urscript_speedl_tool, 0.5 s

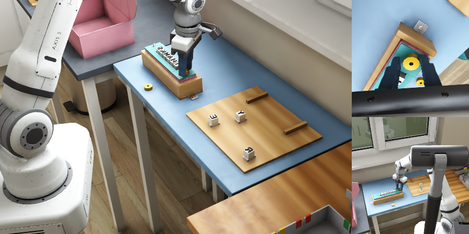R -43 795 1312, -12 99 6, -41 1 -91, 31. Camera 877, -5 59 80, 100 9 0

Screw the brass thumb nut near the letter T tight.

speedl(in_tool([-0.001, 0.001, -0.001, -0.12, 0.23, -1.92]), a=5)
rq_move(217)
